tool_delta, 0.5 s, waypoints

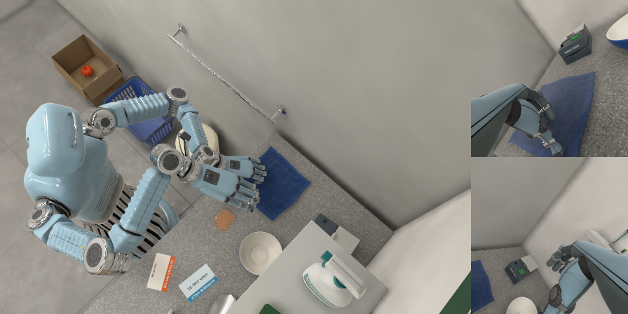R -30 1062 335, 0 100 0, 96 0 -27, 108, tips 16 23 126, 25 155 127, 7 155 127, -11 156 122, -28 156 103. L 21 1425 496, 0 100 1, -100 0 3, 49, tips 16 -56 128, 25 -122 127, 6 -122 127, -11 -124 122, -28 -126 106. Camera 2375, -2 92 38, 100 2 0

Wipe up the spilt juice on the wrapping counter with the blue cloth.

R500500500 L501500527500500500501t500500500m500500500r500500500l500500500
